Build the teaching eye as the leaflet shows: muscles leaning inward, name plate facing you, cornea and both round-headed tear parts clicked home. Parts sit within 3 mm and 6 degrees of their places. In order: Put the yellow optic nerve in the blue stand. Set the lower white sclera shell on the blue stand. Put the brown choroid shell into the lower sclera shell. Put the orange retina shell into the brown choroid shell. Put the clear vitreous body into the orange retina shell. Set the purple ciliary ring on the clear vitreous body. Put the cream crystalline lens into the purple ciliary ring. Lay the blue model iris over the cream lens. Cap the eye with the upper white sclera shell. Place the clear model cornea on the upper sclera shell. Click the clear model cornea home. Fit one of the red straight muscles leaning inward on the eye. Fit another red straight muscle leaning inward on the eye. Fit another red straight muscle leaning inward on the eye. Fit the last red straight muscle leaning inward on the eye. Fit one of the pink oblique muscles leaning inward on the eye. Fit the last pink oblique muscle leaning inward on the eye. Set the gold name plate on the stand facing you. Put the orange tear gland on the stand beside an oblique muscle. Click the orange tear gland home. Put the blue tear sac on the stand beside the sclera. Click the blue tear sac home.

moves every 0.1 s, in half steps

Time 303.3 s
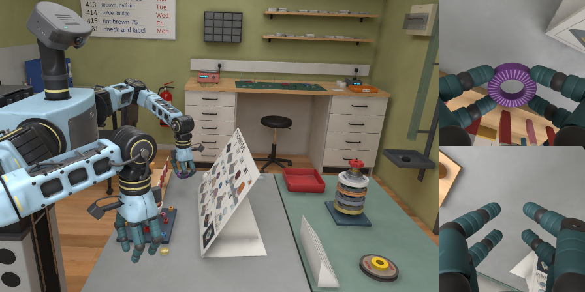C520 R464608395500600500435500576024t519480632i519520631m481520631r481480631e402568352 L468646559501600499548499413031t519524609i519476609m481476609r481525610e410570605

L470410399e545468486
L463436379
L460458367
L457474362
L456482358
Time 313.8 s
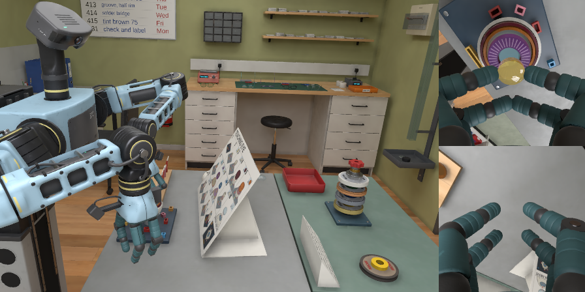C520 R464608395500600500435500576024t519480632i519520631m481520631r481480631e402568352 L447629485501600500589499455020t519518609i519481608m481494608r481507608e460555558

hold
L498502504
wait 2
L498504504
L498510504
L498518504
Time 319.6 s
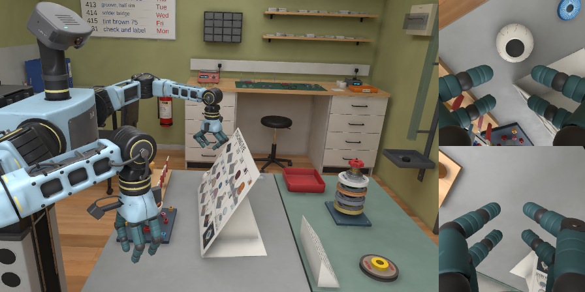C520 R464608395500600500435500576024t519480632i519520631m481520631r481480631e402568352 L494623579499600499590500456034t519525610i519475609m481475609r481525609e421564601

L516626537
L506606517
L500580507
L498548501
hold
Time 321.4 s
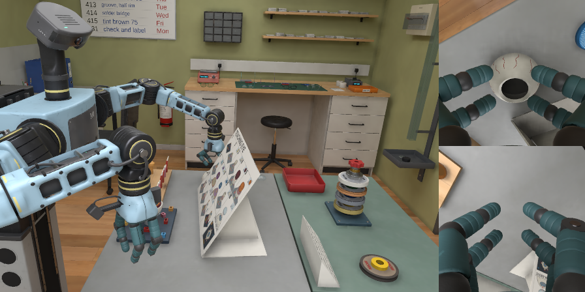C520 R463608395500600500436500576024t519480632i519520631m481520631r481480631e402568352 L498646586500600500590500456034t519525610i519475609m481475609r481525609e426569600

B519528465
B526537453
B527540451
B523534458
B515522473
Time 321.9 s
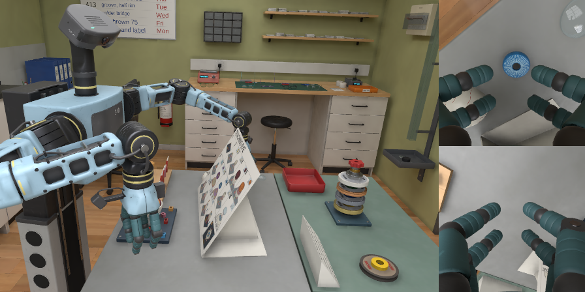C520 R464608402500600500448500586024t519480632i519520631m481520631r481480631e395568366 L527647585499600500582500443034t519525610i519475609m481475609r481525609e455569608

hold
hold
hold
hold
hold
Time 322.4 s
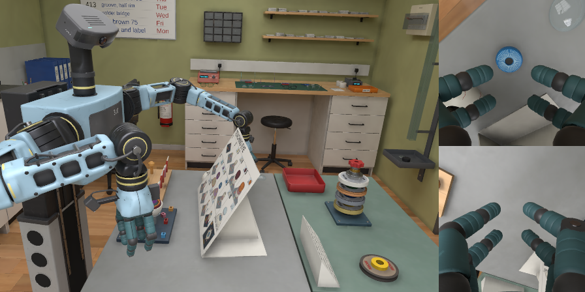C520 R462608400500600500449500586024t519480632i519520631m481520631r481480631e394568368 L527645582500600500582500442034t519525610i519475609m481475609r481525609e458569609

hold
hold
hold
hold
hold
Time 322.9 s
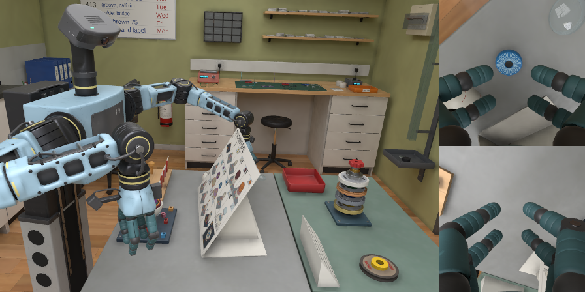C520 R462608401500600500449500586024t519480632i519520631m481520631r481480631e394568368 L527646583500600500582500442034t519525610i519475609m481475609r481525609e458569609

hold
hold
hold
hold
L494518501
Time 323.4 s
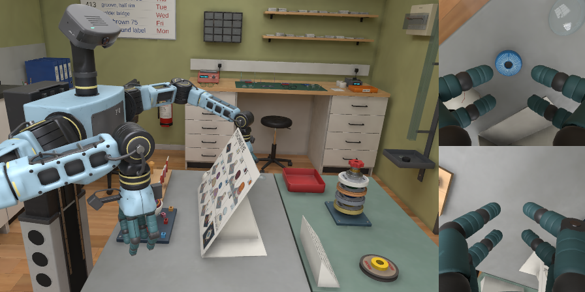C520 R462608401500600500449500586024t519480632i519520631m481520631r481480631e395568368 L527646583500600500582500442034t519525610i519475609m481475609r481525609e458569609

L493540504
L492564505
L492574505
L494566501
L496550500
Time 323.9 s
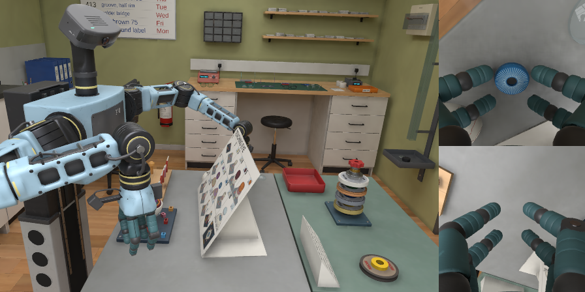C520 R462608401500600500449500586024t519480632i519520631m481520631r481480631e395568368 L526657584500600500582500442034t519525610i519475609m481475609r481525609e460571608

L497530499
hold
hold
Lt500495500i500505500m500505500r500495500
hold
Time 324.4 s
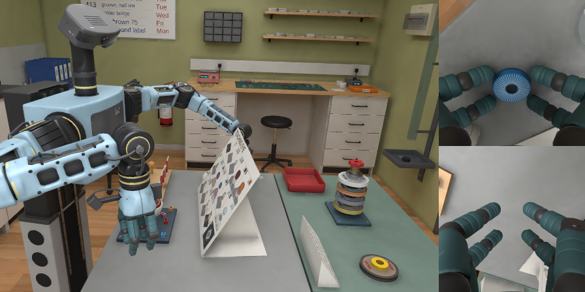C520 R462608401500600500449500586024t519480632i519520631m481520631r481480631e395568368 L526660584500600500582500442030t519523609i519477609m481477609r481523609e461573607

Lt500495500i500505500m500505500r500495500
Lt500495500i500505500m500505500r500495500
Lt500495500i500505500m500505500r500495500
Lt500495500i500505500m500505500r500495500
Lt500500499i500501499m500501499r500499499
Lt500499498i500503497m500503497r500497497
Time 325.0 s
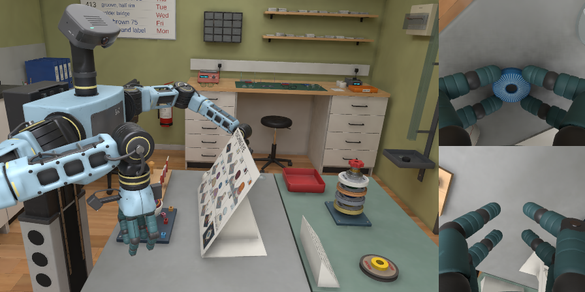C520 R462608401500600500449500586024t519480632i519520631m481520631r481480631e395568368 L526660584500600500582500442018t519517609i519482609m481482609r481517609e461573607

hold
Li500503498m500503498r500497498
Lm500503499
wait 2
L498490501
L498482501
L498468501
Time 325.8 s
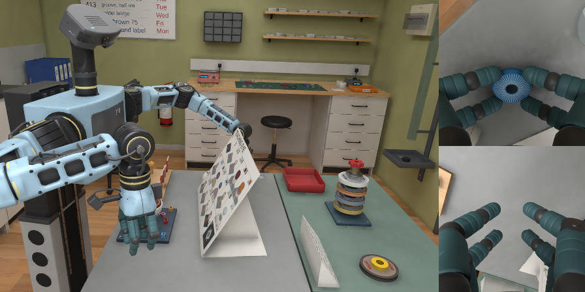C520 R462608401500600500449500586024t519480632i519520631m481520631r481480631e395568368 L526659584500600500582500442018t519517608i519483608m481482608r481517608e460572607

L498456501
L497434499
L497410499
L497382499
L498360501
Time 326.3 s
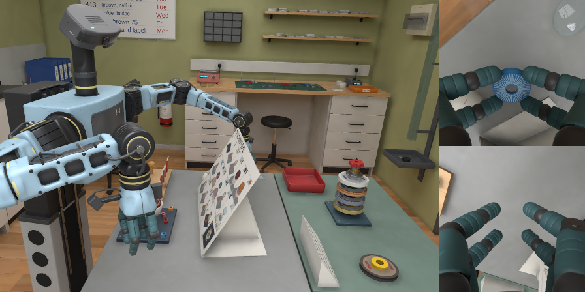C520 R462608401500600500449500586024t519480632i519520631m481520631r481480631e395568368 L526644584501600500582500442018t519517608i519483608m481482608r481517608e457569610

L497346499
L497340499e490462504
L494338499e496462500
L488338496e494458499
L470344486e489466502
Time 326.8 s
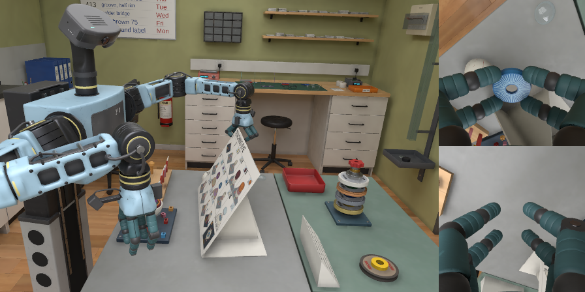C520 R462608401500600500449500586024t519480632i519520631m481520631r481480631e395568368 L526613583501600500582499442018t519517608i519483608m481482608r481517608e454563612

L449354475
L419378461
L395404448
L376440436
L366466428
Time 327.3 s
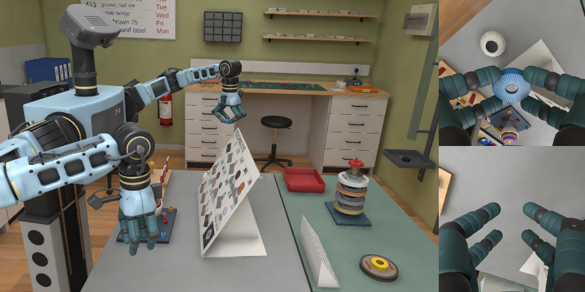C520 R462608401500600500449500586024t519480632i519520631m481520631r481480631e395568368 L509593575501600500582499442018t519517608i519483608m481482608r481517608e448560614

L362482418
L366490409
L373490398
L380488391
L390486380e534460479
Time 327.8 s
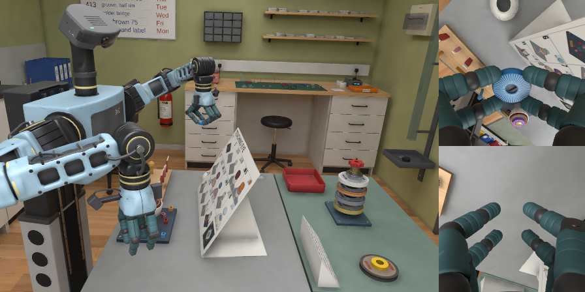C520 R462608401500600500449500586024t519480632i519520631m481520631r481480631e395568368 L485591556502600501582499442018t519517608i519483608m481482608r481517608e444561616

L400484374e554442462
L408480367e568426446
L413478363e576416429
L416474361e577408412
L418472360
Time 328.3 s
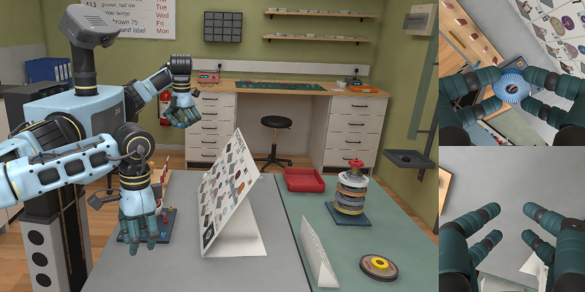C520 R462608401500600500449500586024t519480632i519520631m481520631r481480631e395568368 L469586531501600501582500442018t519517608i519483608m481482608r481517608e456547606

L421470358
L423470357
L425474356e545414357
L426488358e533424352
L432522368e525444358
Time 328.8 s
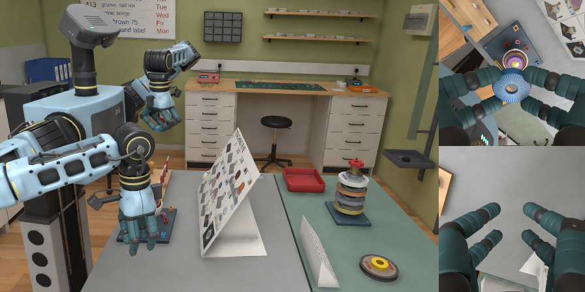C520 R462608400500600500449500586024t519480632i519520631m481520631r481480631e395568368 L457582506501600502582500442018t519517608i519483608m481482608r481517608e467529581

L441564386
L455606417
L470634448
L482650476
L490656492
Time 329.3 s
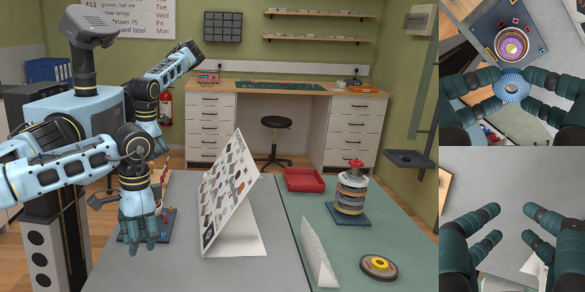C520 R462608400500600500449500586024t519480632i519520631m481520631r481480631e395568368 L449600490500600502582501442018t519517608i519483608m481482608r481517608e473527560

L494652499
L494642501
L494618501e519528448
L494590501
L495554503
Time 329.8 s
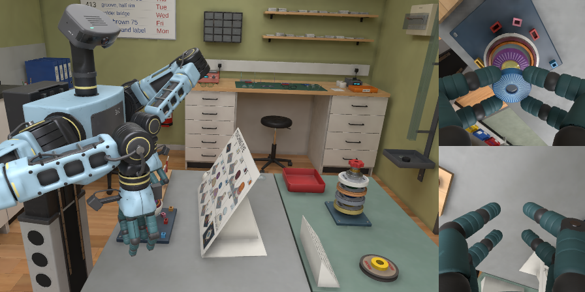C520 R462608400500600500449500586024t519480632i519520631m481520631r481480631e395568368 L448627489500600501582501442018t519517608i519483608m481482608r481517608e477534549

L498528504
L498510504
Lt500499500i500502500m500504498
hold
hold
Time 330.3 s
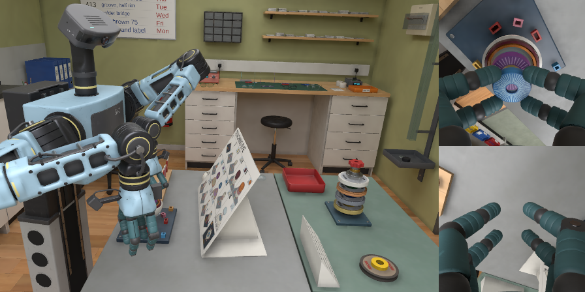C520 R462608400500600500449500586024t519480632i519520631m481520631r481480631e395568368 L448629489500600500582500442018t519517608i519483608m481483608r481517608e478535548

hold
hold
L499500503
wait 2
L498504504
L496510505
L496516505
